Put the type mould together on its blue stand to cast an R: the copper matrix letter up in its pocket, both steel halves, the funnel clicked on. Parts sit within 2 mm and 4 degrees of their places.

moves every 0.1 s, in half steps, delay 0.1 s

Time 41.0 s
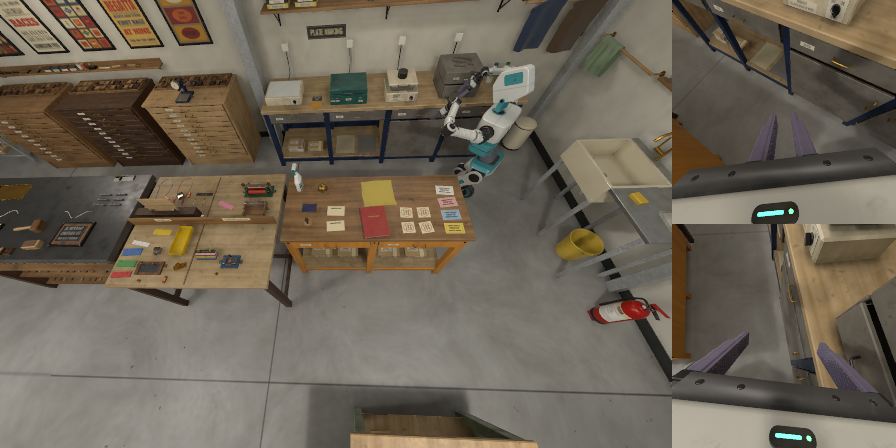C560 R769857811450586515529500596128e876799788 L695857729462581544575500566025e694812630

B572505572
B571505571
L500500500 B570504570
B569504569
B567504567
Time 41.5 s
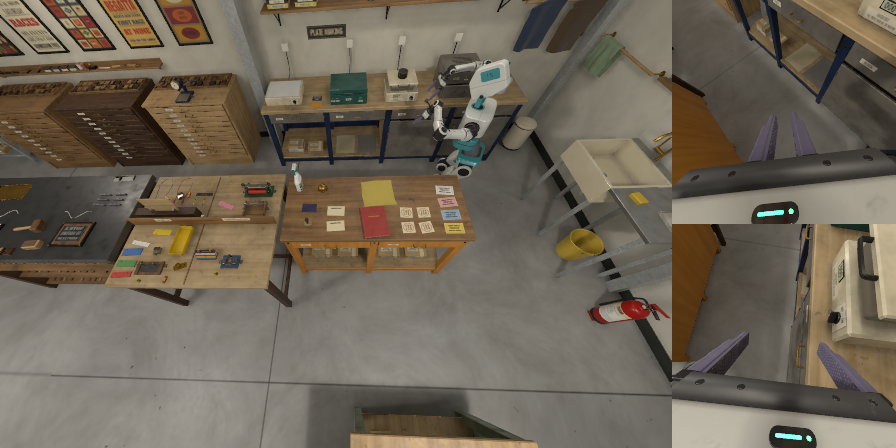C560 R699857815448586501502500600128e809799821 L651857716451581532555500584025e677812620

B564504564
B561504560
B557503557
B552502553
B548502548
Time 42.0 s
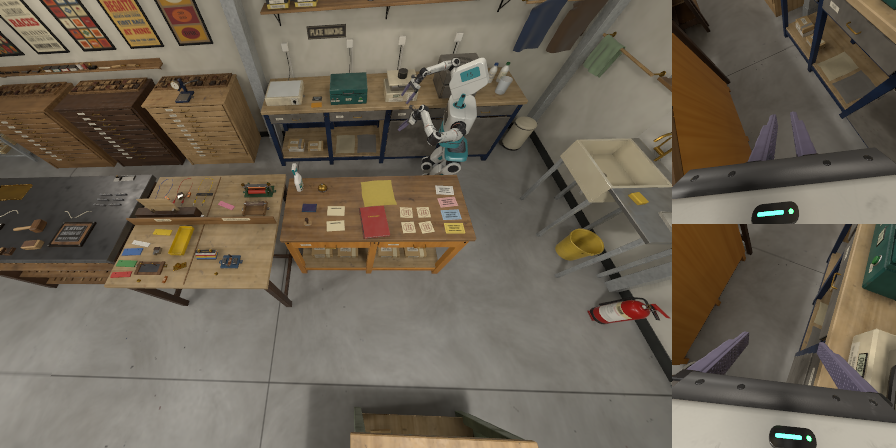C560 R640857802450586488478500597128e745799834 L616857695445581520533500594025e664812608

B543502542
L500500500 B537501537
B531501531
R504498501 L502498501 B525501525
R502498501 B519500519
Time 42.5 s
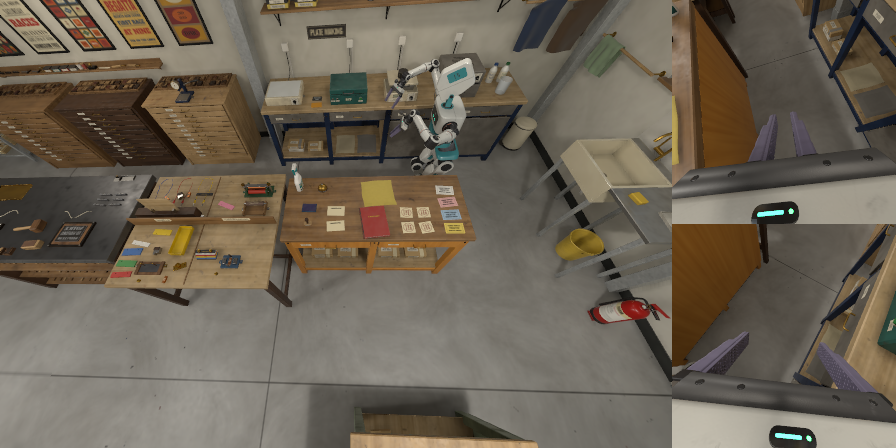C560 R603857786452586481463500593128e702799835 L597857677443581511518500598025e658812598

B513500513
R503500503 L501498504 B506500506
R502500501
hold
hold
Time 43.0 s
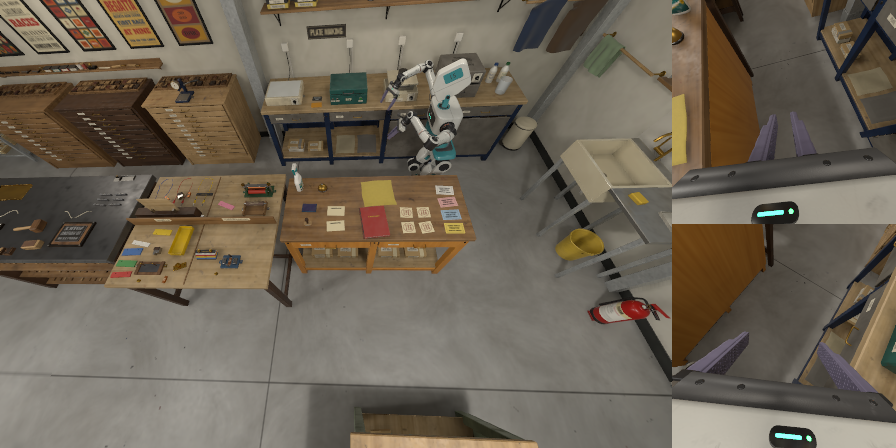C560 R594857782453586479459500591128e691799834 L592857672442581508514500599025e657812596

hold
hold
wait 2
B502500500
B506500499
B511500499
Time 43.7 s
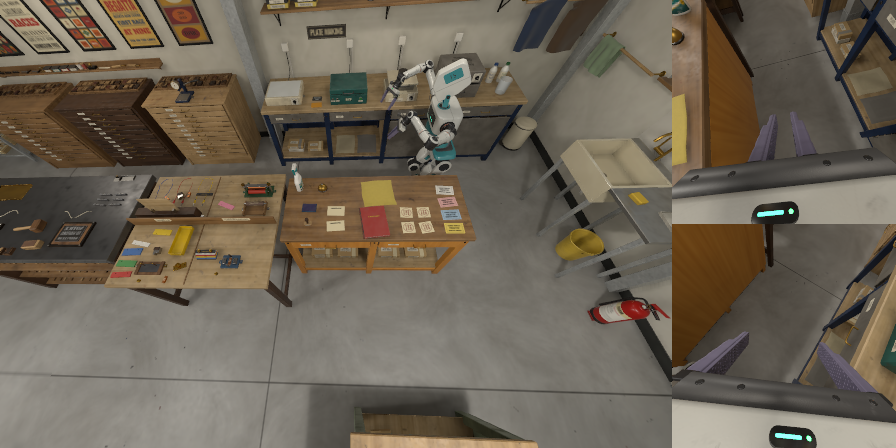C560 R595857782453585479459500591128e691799834 L592857672442581508514500599025e656812596

B515500499
B519500498
B522500498
B526500498
B530500497
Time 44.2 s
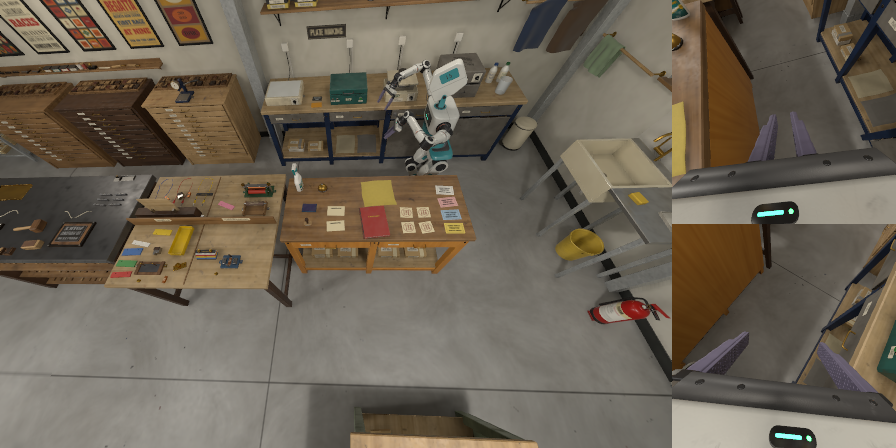C560 R586857783453585479459500591128e683799834 L584857673442581509515500599025e647812596

B533500497
B536500497
B540500496
B544500496
B547500496
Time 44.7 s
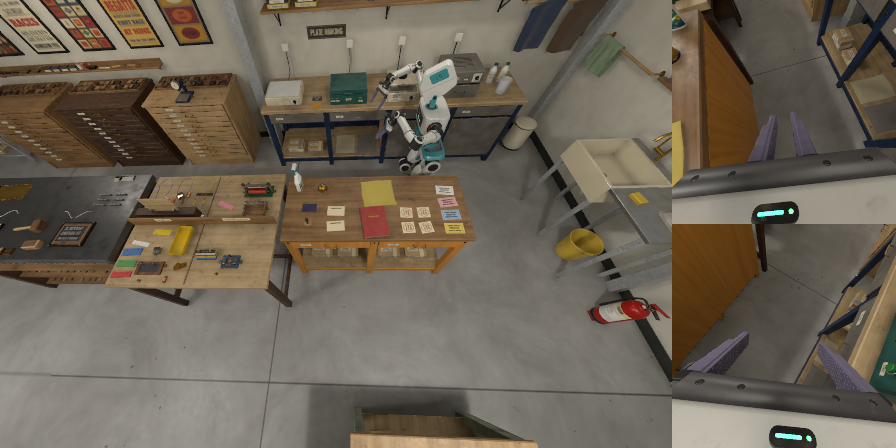C560 R568857784452585479460500592128e666799835 L564857674442581509516500599025e627812597

B550499496
B552499495
B555500495
B558500494
B561500494
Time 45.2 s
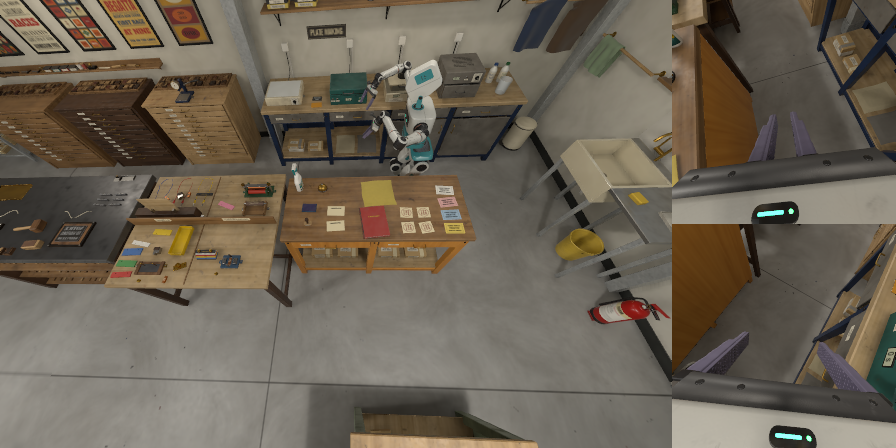C560 R542857788452585480462500593128e640799836 L536857678442581510517500598025e597812600

B563500494
B565500494
B566499494
B568499494
B570500494
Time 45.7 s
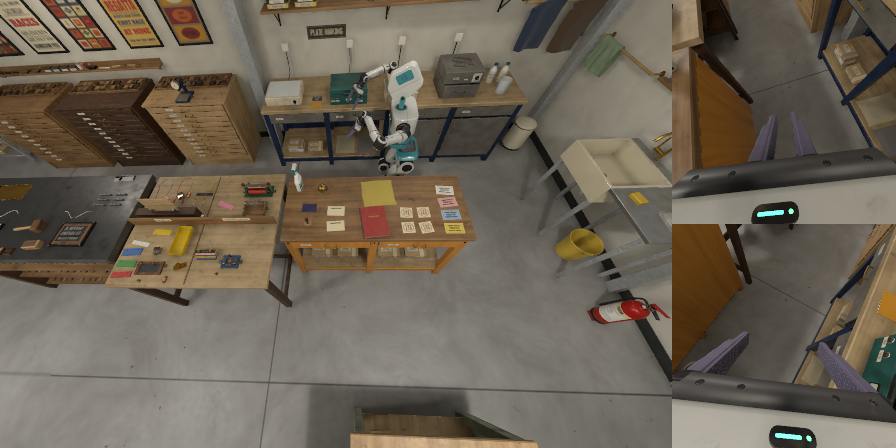C560 R508857792452586481464500593128e608799839 L500857683443581512520500598025e559812603

B572500494
B573500493
B573499493
B574499493
B574499494
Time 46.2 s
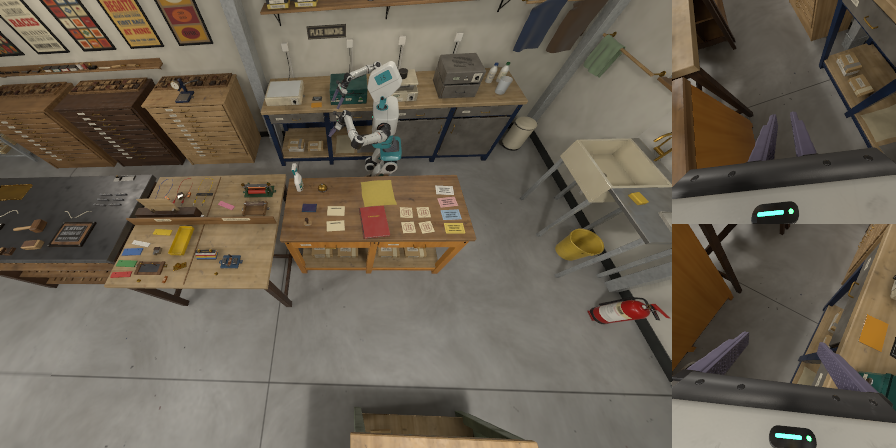C560 R471857798451586483467500594128e572799842 L459857689443581513522500598025e517812608

B575500493
B575500493
B575500493
B574499493
B574499493
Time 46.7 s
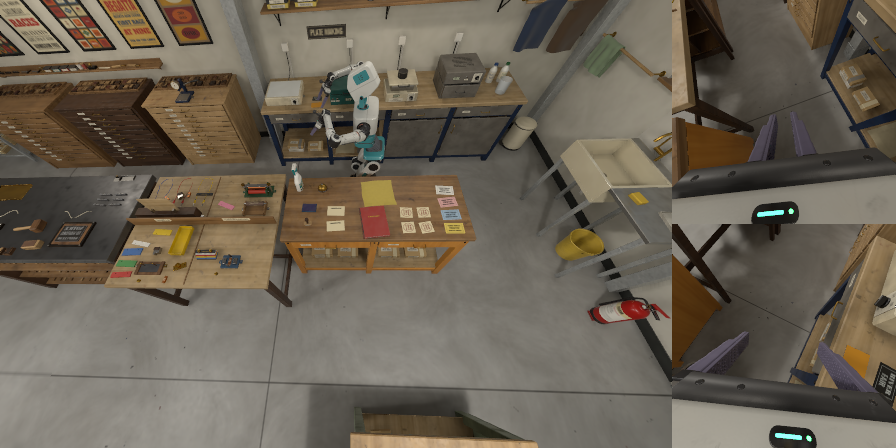C560 R432857806451586484469500595128e534799847 L418857697443581515525500597025e473812614

B573500494
B572500494
B571500494
B570499493
B568499493
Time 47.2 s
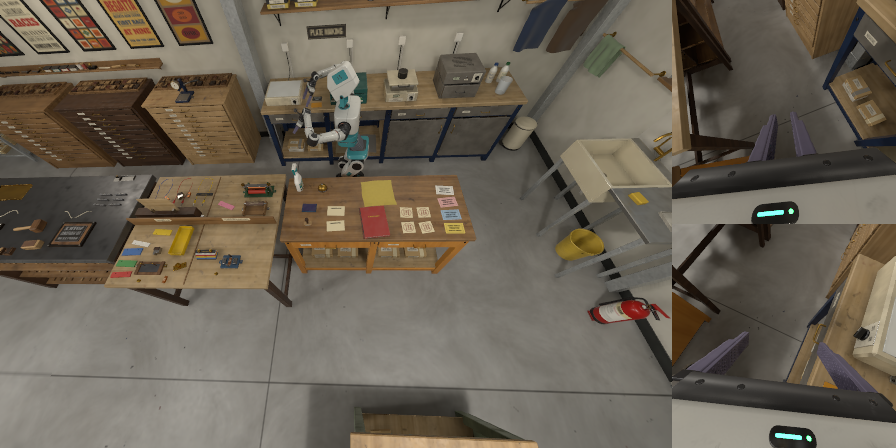C560 R394857814450586485471500596128e497799853 L377857705444581516527500596025e431812621

B566500494
B564500495
B562500495
B560499494
B557499494
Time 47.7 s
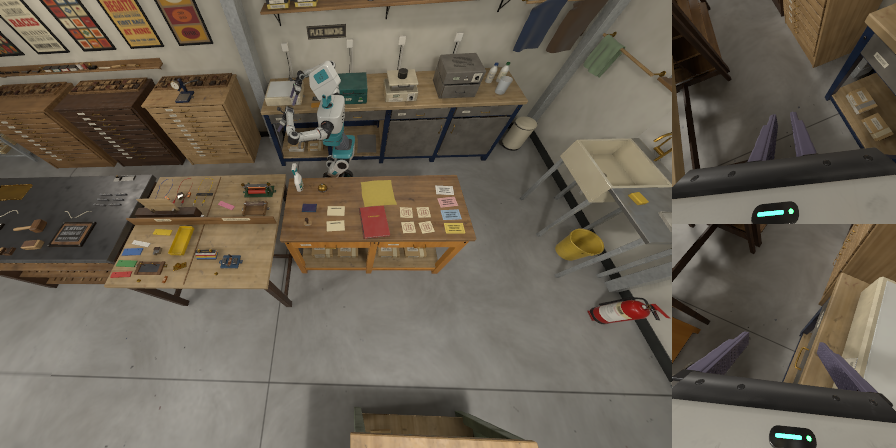C560 R364857821450586486473500596128e464799859 L344857713444581517529500596025e392812629

B555500495
B552500496
B549500496
B546500496
B543500496
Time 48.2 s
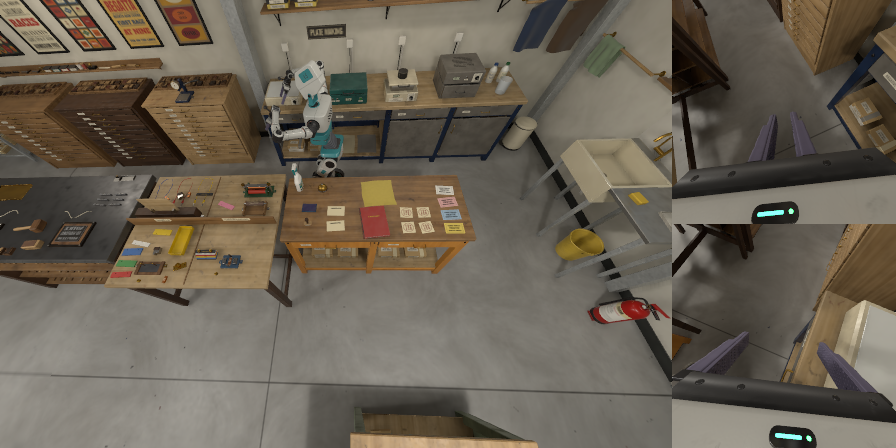C560 R333857830450586487475500597128e438799864 L311857722444581518531500595025e361812636

B539500496
B536500496
B532500497
B528500498
B525500498
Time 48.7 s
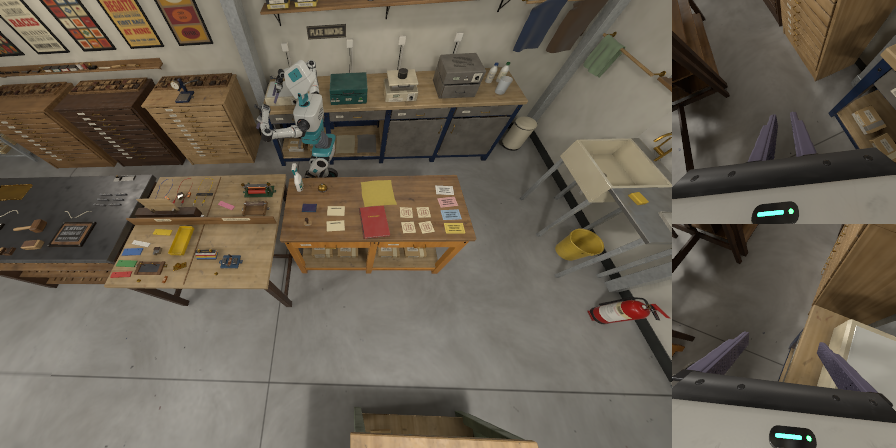C560 R313857835450586488477500597128e419799868 L290857728445581519533500595025e339812641

B521500498
B517500498
B514500499
B510500499
B505500499
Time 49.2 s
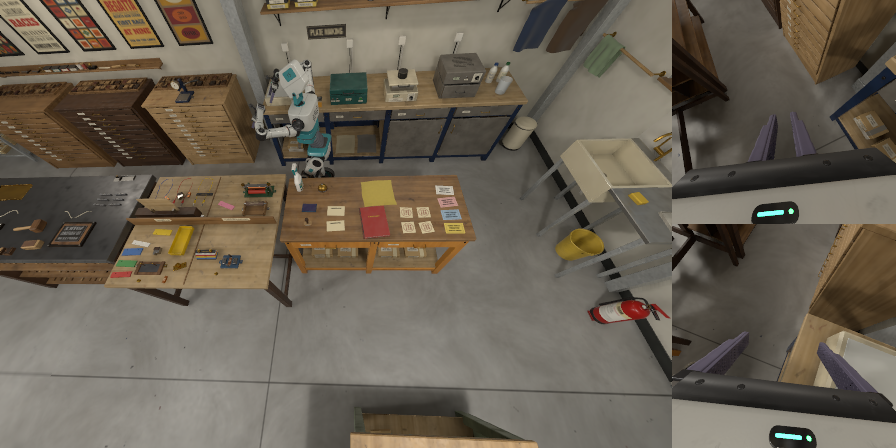C560 R303857838450586488477500597128e409799870 L280857731445581519533500594025e328812644

B502500500
B504500502
B509500505
B515500508
B521500511
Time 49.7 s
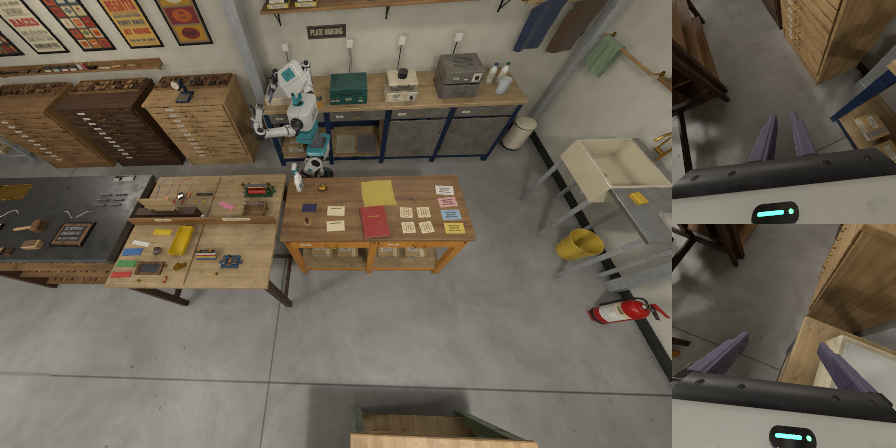C560 R300857838449585488477500597128e405799871 L277857731445581519533500595025e325812644

B527500514
B532500517
B537501520
B542501523
R498500499 B547501525
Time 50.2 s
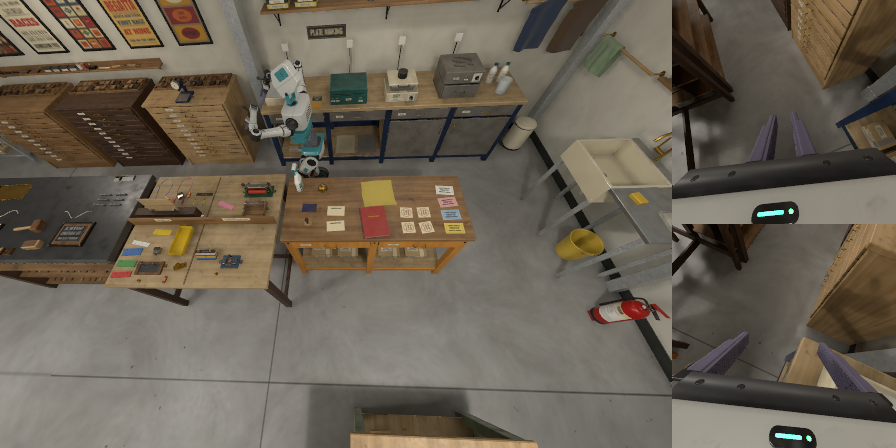C560 R279857834450585485471500596128e382799873 L263857726444581516527500596025e316812642

B551501527
B555502530
L500500498 B558502532
B561502533
B564502534
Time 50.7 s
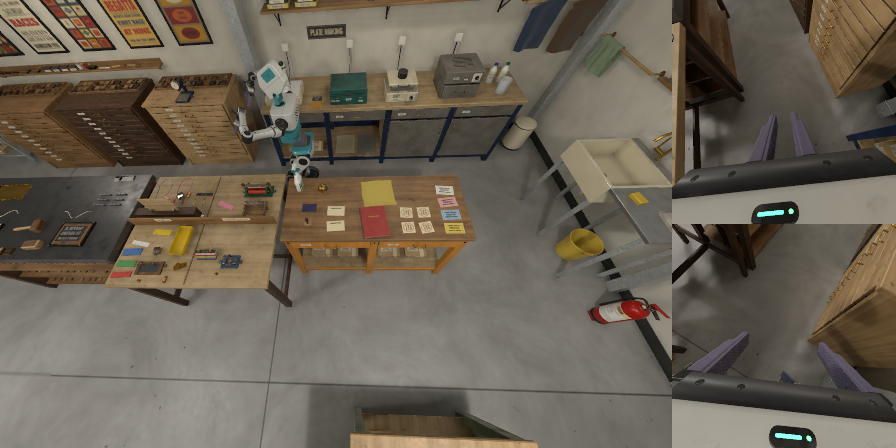C560 R241857823452586480461500592128e339799873 L237857713442581510516500599025e299812636

B567502536
B569502538
B571502539
B572503539
B573503539
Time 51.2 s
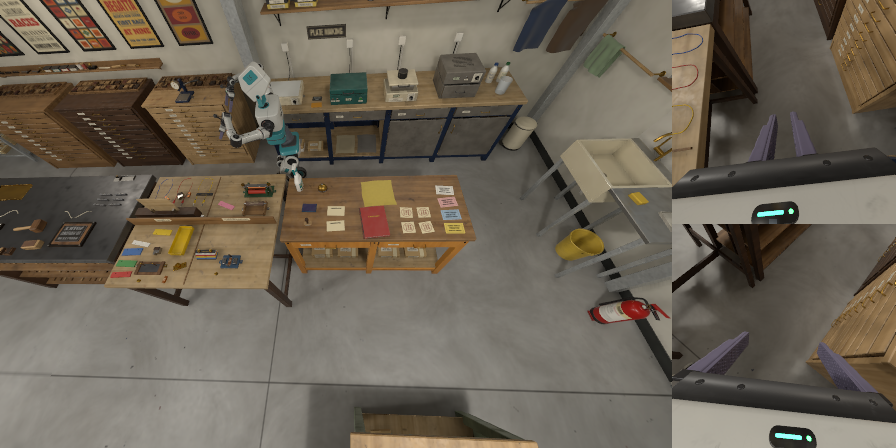C560 R194857804456586473449500586128e284799867 L205857694441581502502500600025e278812626

R500500498 B573503539
B573502539
B572502539
B571503538
B569503537
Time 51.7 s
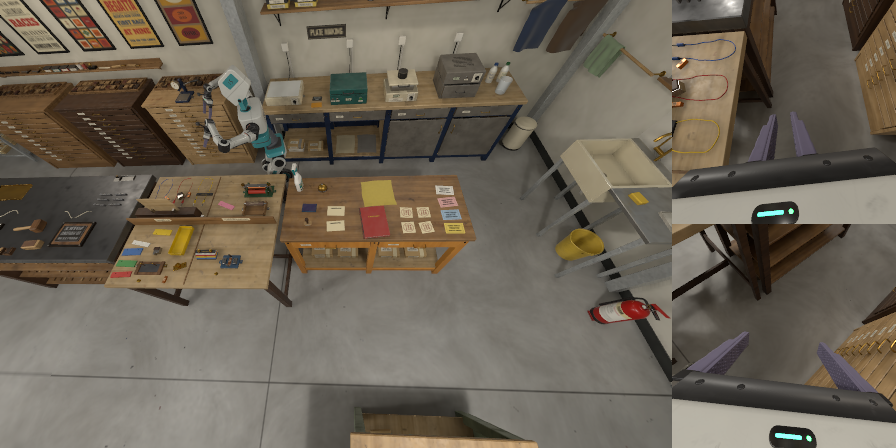C560 R147857775460586467436500577128e227799851 L174857669442581493487500599025e256812612

B567502536
B565502535
B562502534
B559502532
B555502530
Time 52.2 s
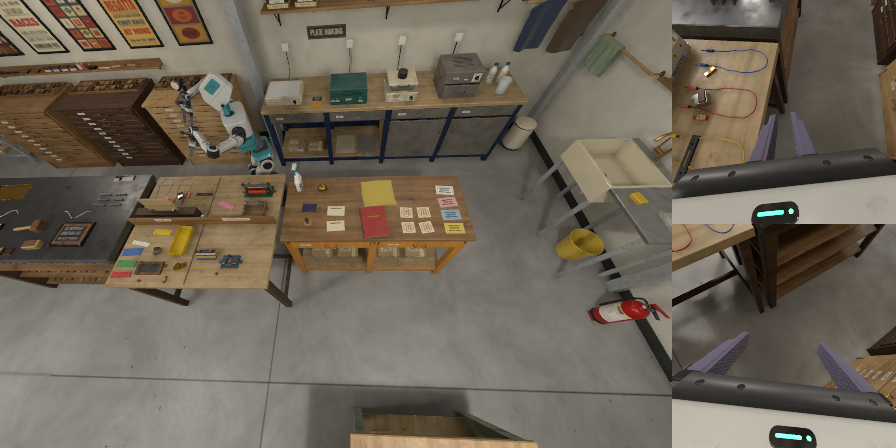C560 R109857743465586462426500568128e177799829 L150857641443581485474500597025e239812597

B551501528
B547501525
B542501523
B537501520
R502498501 B532500517
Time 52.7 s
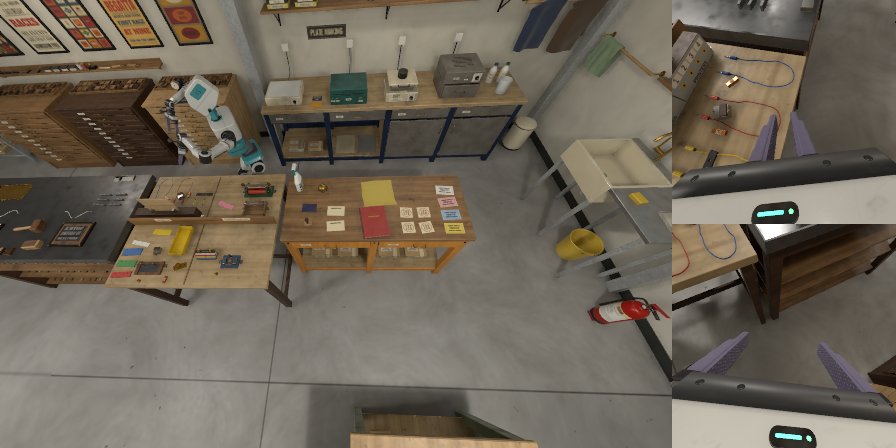C560 R083857716469586458420500560128e142799808 L135857619445581479464500593025e228812584

L500500502 B527500515
R501500504 B522500512
B516500509
B510500505
B505500502
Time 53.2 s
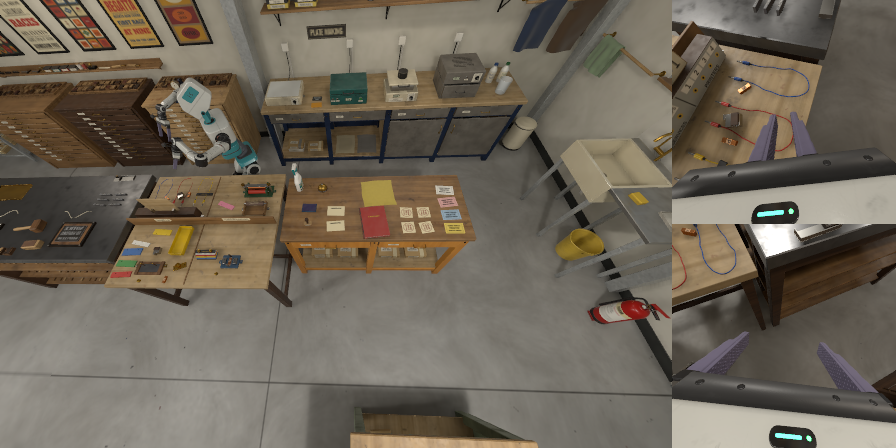C560 R071857701472586457417500555128e125799797 L128857607447581476459500591025e223812577

hold
hold
L502504489500490500540
L501510479502480500540
L501516469501472498540
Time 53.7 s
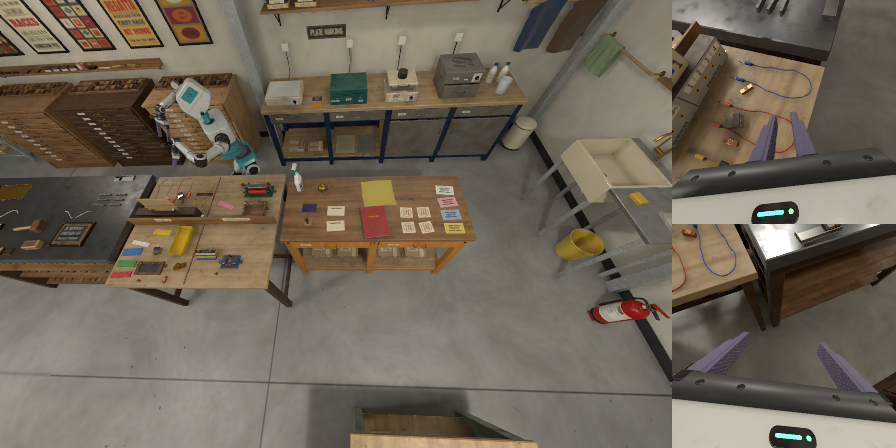C560 R070857700472586457416500555128e124799796 L127857605447581474456500590025e222812576

L502518465501466498540
L502518463502464500540
L504518462501462498522
L505518460500462498500
L504518462500464498500
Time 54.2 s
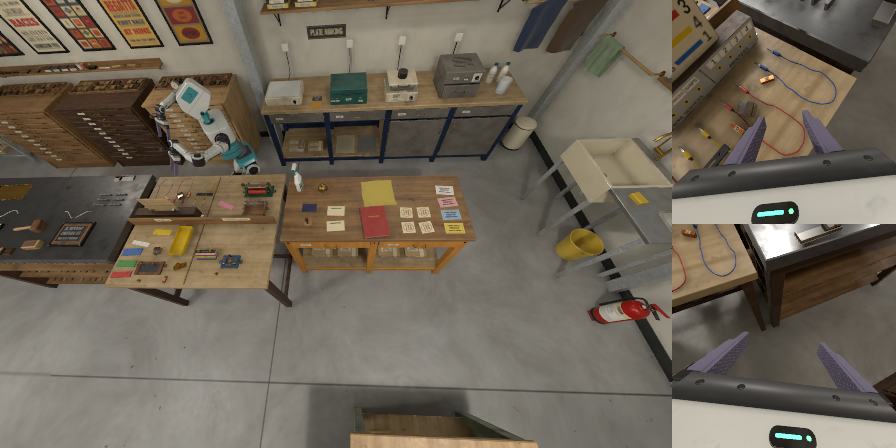C560 R070857700472586457416500555128e124799796 L128862595459583461430499572068e216812578

L504518462502464500500
L504516462502462500500
L506518464502462500500e476496512
L504518466501464498500
L504516464502464500500
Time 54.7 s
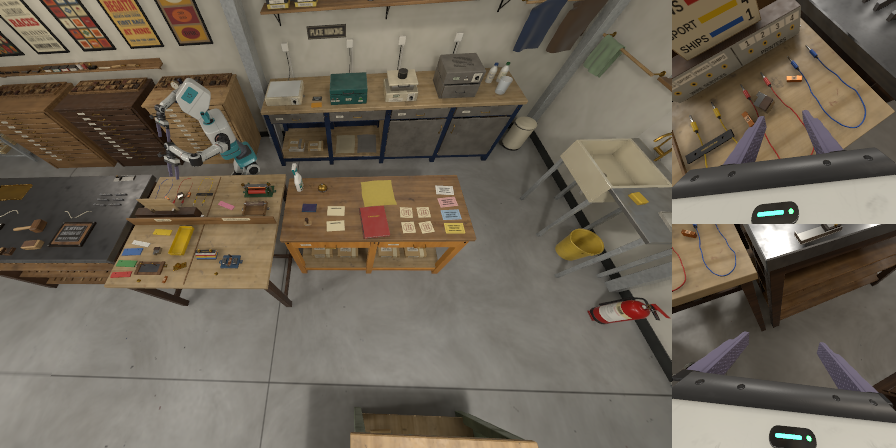C560 R070857700472586457416500555128e124799796 L129867585476584451410499543068e210812580

L506520464502464500500
L504518464502462500500
L504518466502462500500
L504518466500464500500
L504518466500464500500
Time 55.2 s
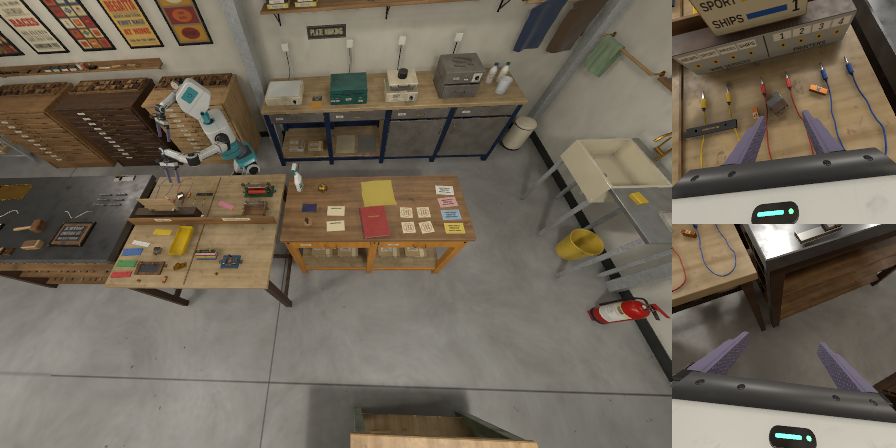C560 R070857700472586457416500555128e124799796 L130872575495585448400500508068e203814582

L505518468502464500500
L505518468502464501500
L503518469502466501500
L503516470502466500500
L503512479500474500500
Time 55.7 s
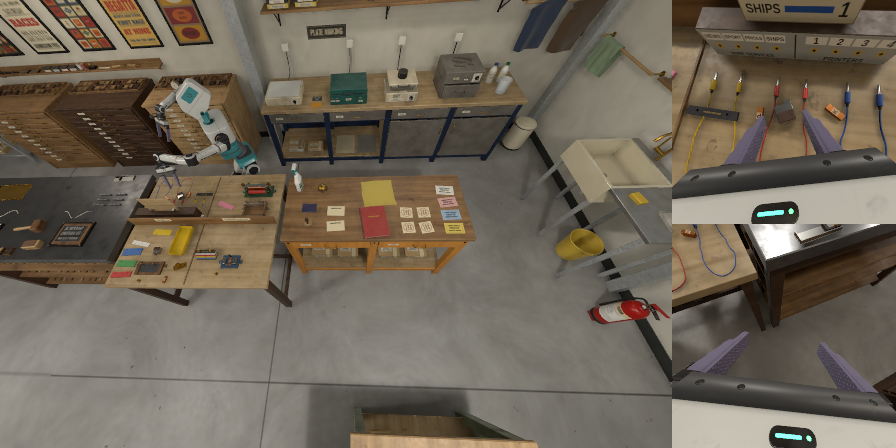C560 R070857700472586457416500555128e124799796 L131877567511586450403500477068e197818585

L503510485500482500500
L502504491
L501502498500498500500
L500500500
hold
L500504498
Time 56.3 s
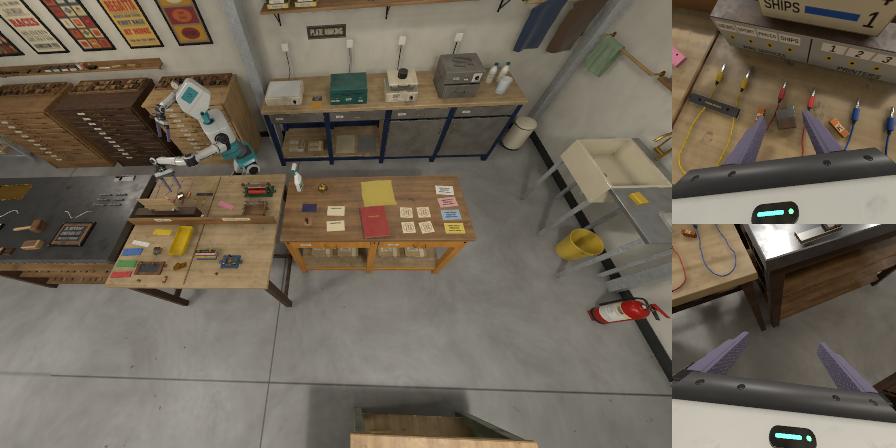C560 R070857700472586457416500555128e124799796 L132879563521586454409500460068e193820587

L501524494
L503548487
L505560485
L503558487
L500548492
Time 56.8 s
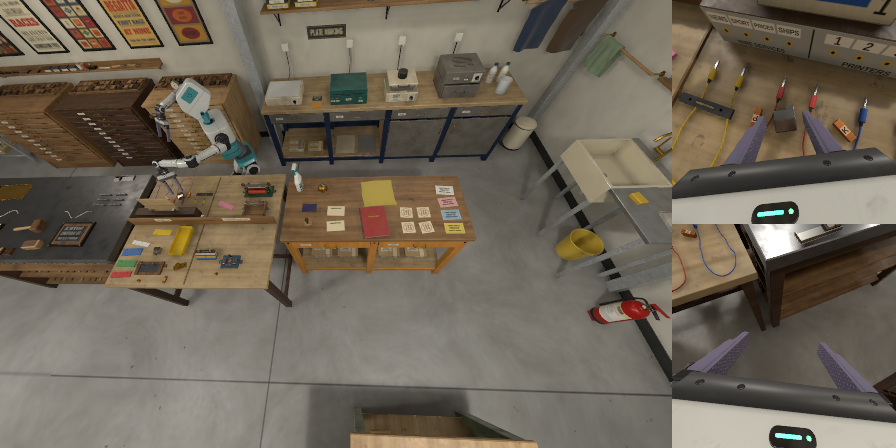C560 R070857700472586457416500555128e124800796 L133888560521586454409500460068e194824586

L501534496
L501516498498500500500
L500506500
hold
L499500502500500500464
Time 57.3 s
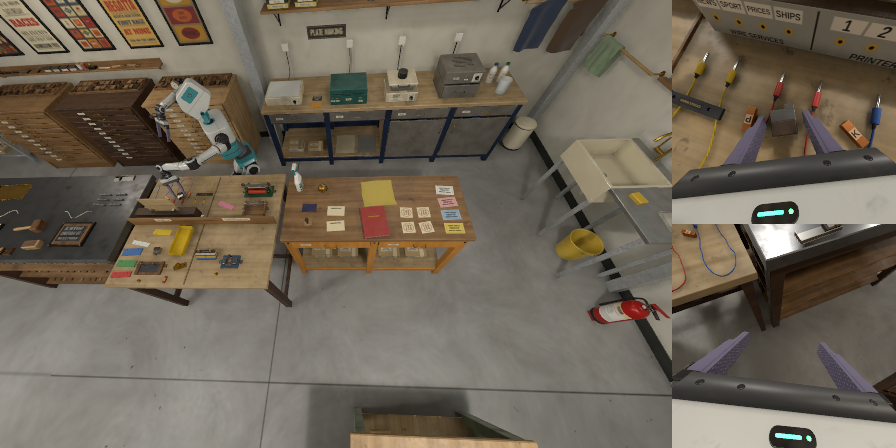C560 R070857700472586457416500555128e124800796 L133896559521586453409500460068e194828586

hold
L500498500
hold
hold
hold
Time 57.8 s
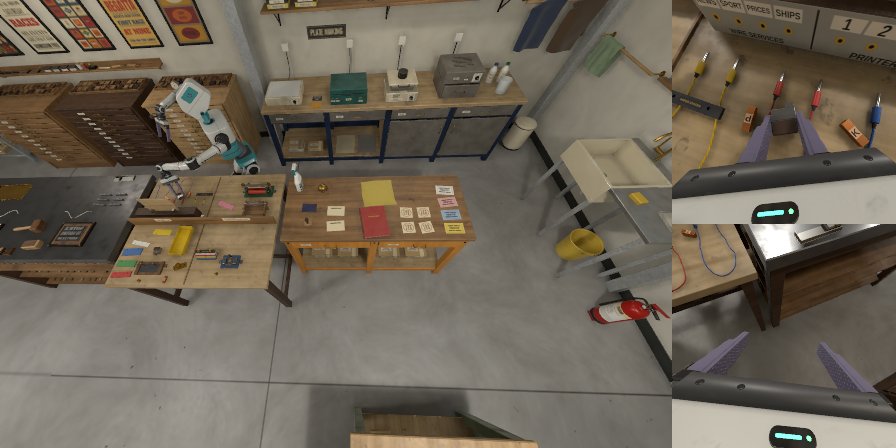C560 R070857700472586457416500555128e124800796 L133896559521586453409500460044e193828586

L500494500
L500476500
L500450500
L499422506500506500500
L497406513500514500500
L498414525500524500500
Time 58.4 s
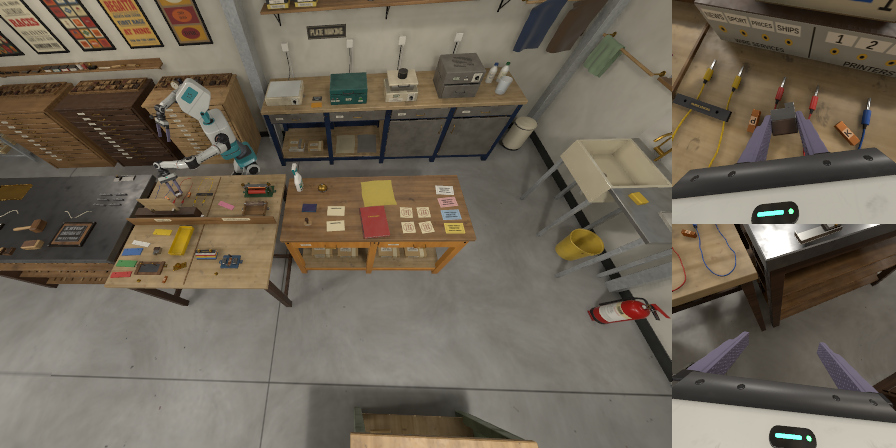C560 R070857700472586457416500555128e124799796 L133887560520586453408500461044e194824586

L497432531500532500500
L494442536500536500500e527464494
L494444536500538500500e526462496
L495446538500538498500
L495444538500538498500
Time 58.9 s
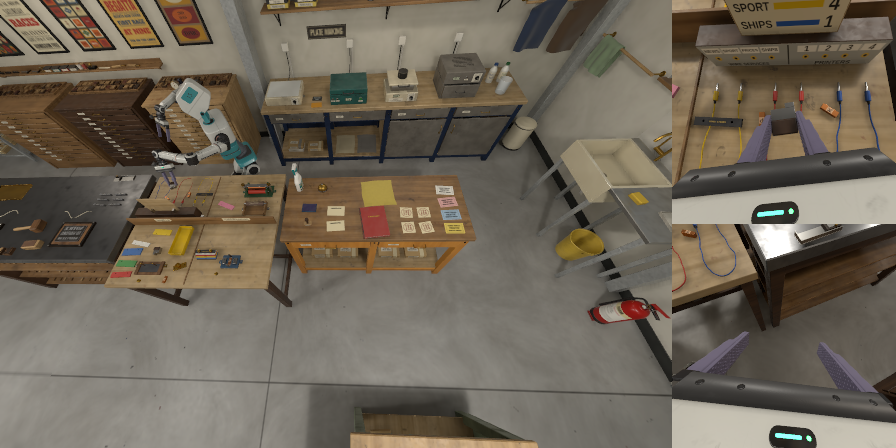C560 R070857700472586457416500555128e124799796 L131868568504586450400499491044e201813584

L495444538500538500500
L495444538500538500500
L495444538500536500500
L493444541500536500500
L495446540500538500500
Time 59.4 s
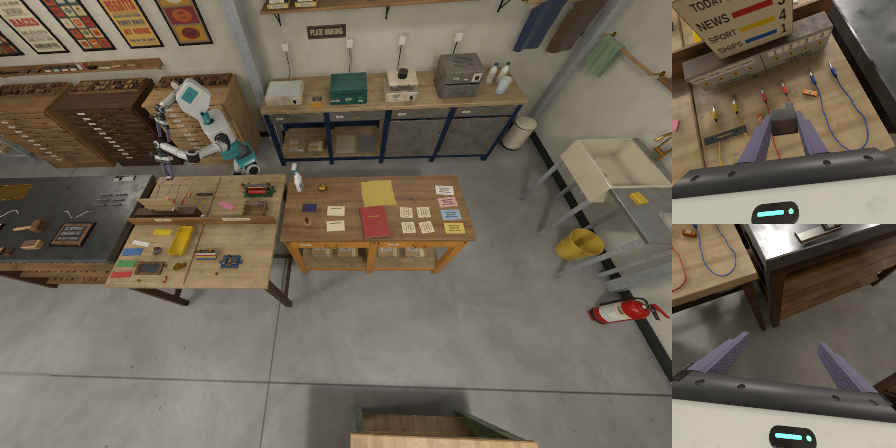C560 R070857700472586457416500555128e124800796 L130853578487586451404500527044e208807583

L495444540500538500500
L495444540500538500500
L495444540500538500500
L497444542500538500500
L497444542500536500500
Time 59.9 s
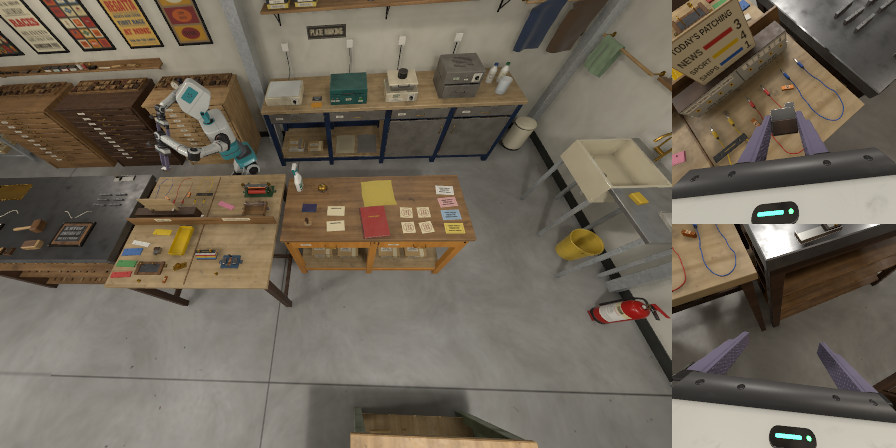C560 R070857700472586457416500555128e124800796 L128838589470586459420500560044e212802583

L495444542500536500500
L495444542500538502500
L497446542500538502500
L498448537498534500500
L497458530498526500500
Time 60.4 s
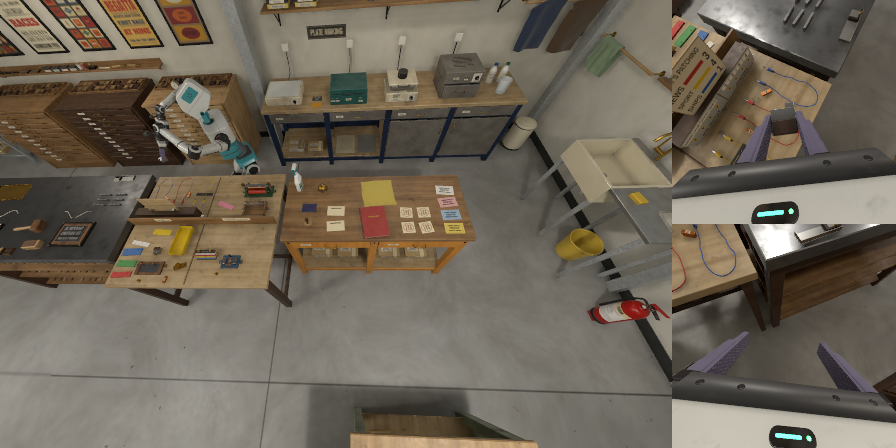C560 R070857700472586457416500555128e124799796 L128824601458586473446500584044e214798585

L497472523500518500500
L499484513500510500500
hold
hold
hold
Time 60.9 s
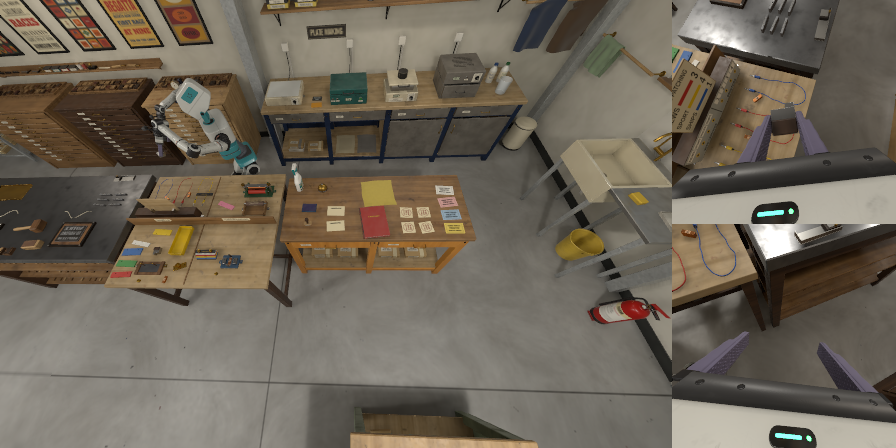C560 R070857700472586457416500555128e124799796 L127817606454586479459501591044e214796586

B500500501
B500500504
L502498500500500502500 B500500508
B500500513
B500500518
B500500522
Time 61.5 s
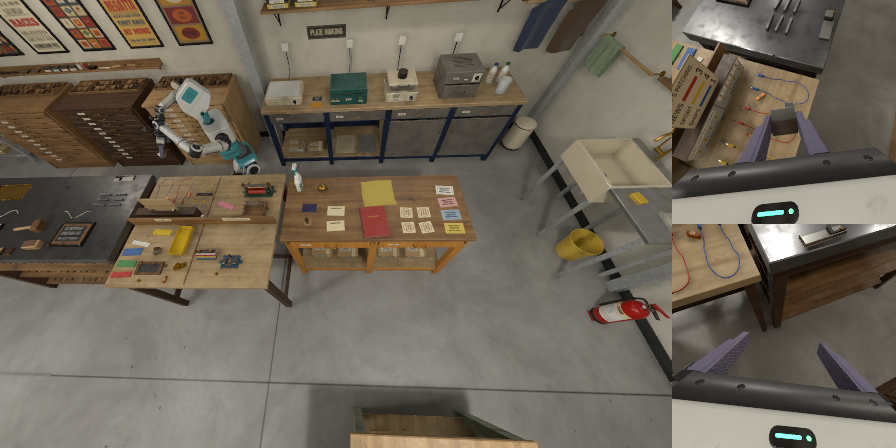C560 R070857695473586456415500552128e122800794 L130817603454586478456500590044e217797586

B500500526
L502498500 B500500530
R501500498 B500500534
B500500538
B500500543
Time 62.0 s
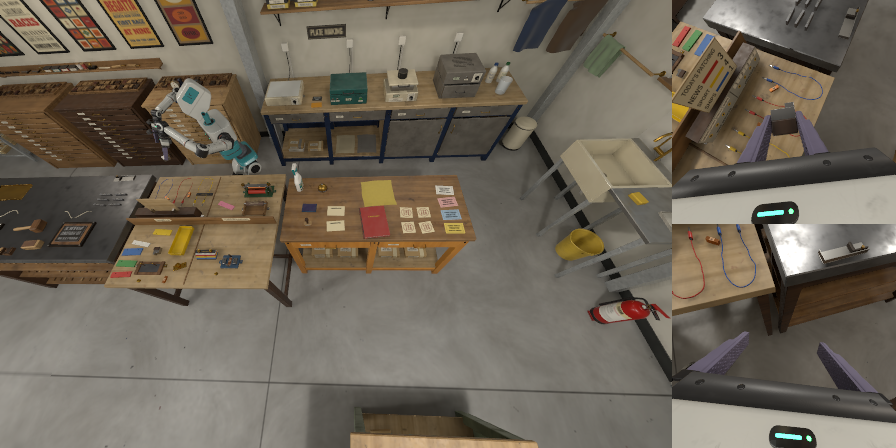C560 R072857679478586453409500542128e113799783 L142817594457586473447500584044e230797586

B500500547
B500500550
B500500553
B500500557
B500500560
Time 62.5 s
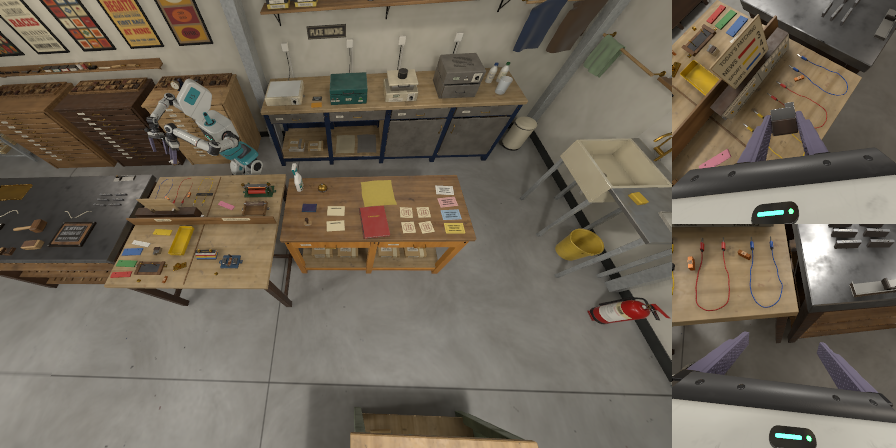C560 R080857652488586450403500524128e101799762 L165817581463586465431500573044e251797590

B500500563
B500500566
L502496501 B500500569
B500500572
R502498500 B500500574
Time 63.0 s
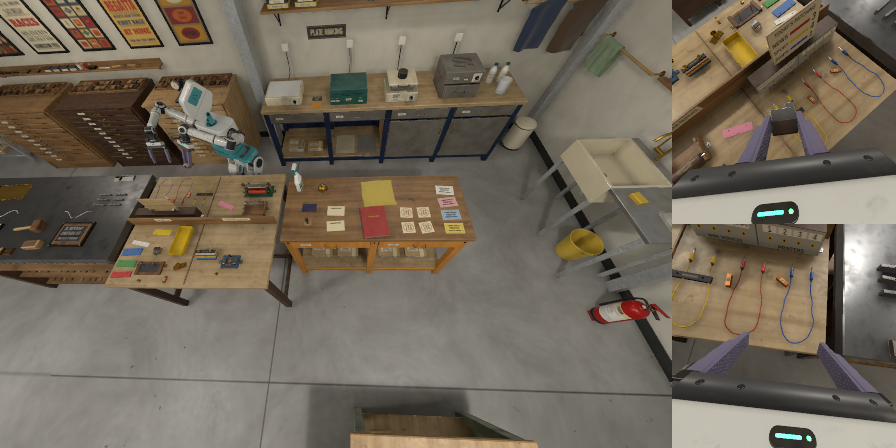C560 R098857619500586448400500499128e090799732 L198817572473586457415500553044e279797602

B500500576
R500500500 B500500578
B500500580
B500500581
B500500582
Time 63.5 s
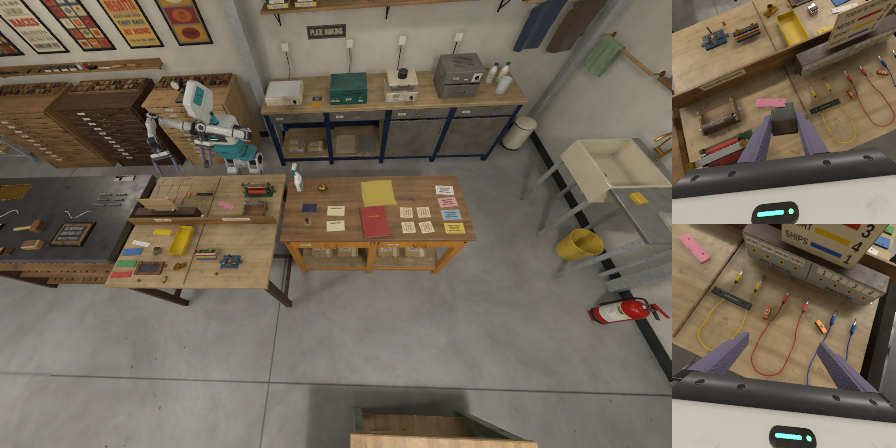C560 R129857587516586451405500470128e088799693 L239817572487586451403500526044e306797624

B500500584
B500500585
B500500585
L500498502 B500500586
B500500586
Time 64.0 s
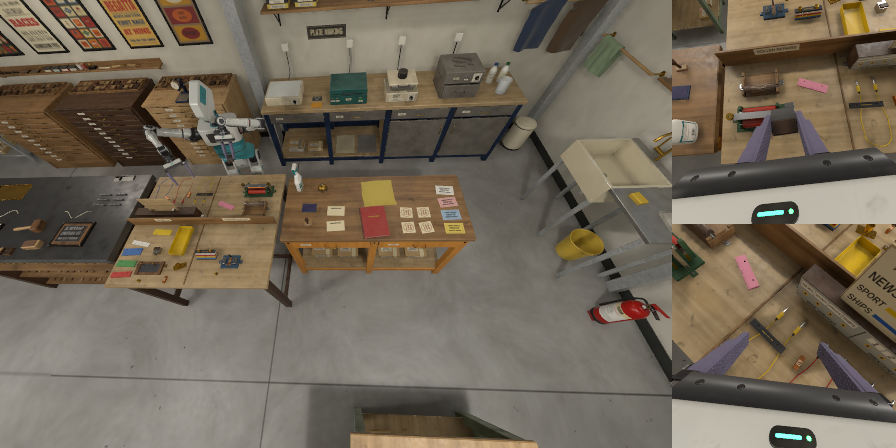C560 R172857565531586459419500441128e099799653 L280817586503586449400500494044e328797657

B500500586
B500500586
B500499585
B500499584
B500500583
